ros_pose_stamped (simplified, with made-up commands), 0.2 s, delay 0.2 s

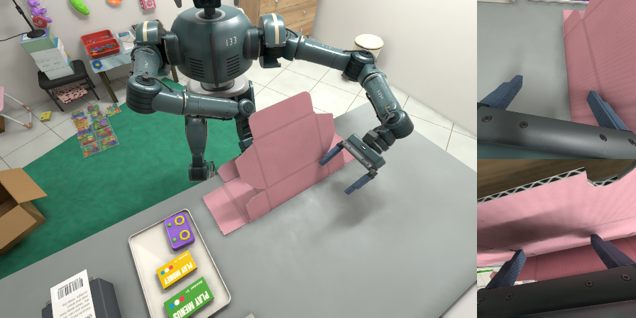R 469 145 18, 72 32 -62, -41 91 0, 110. L 551 327 71, 28 -71 -64, -96 -26 -12, 110. Base. Camera 907 11 661, -61 5 -79, 10 99 -2
right_pose: {position: {x: 0.4686, y: 0.1449, z: 0.0179}, orientation: {x: -0.186, y: 0.880, z: 0.090, w: 0.427}}
right_gripper: {position: 0.1100}
left_pose: {position: {x: 0.5505, y: 0.3268, z: 0.0713}, orientation: {x: 0.705, y: -0.569, z: 0.368, w: 0.209}}
left_gripper: {position: 0.1095}
base: {forward: 0.0000, left: 0.0000, turn_left: 0.000}

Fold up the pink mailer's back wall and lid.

right_pose: {position: {x: 0.4674, y: 0.1432, z: 0.0053}, orientation: {x: -0.188, y: 0.887, z: 0.086, w: 0.413}}
left_pose: {position: {x: 0.5369, y: 0.3146, z: 0.0594}, orientation: {x: 0.755, y: -0.583, z: 0.261, w: 0.144}}
left_gripper: {position: 0.1100}
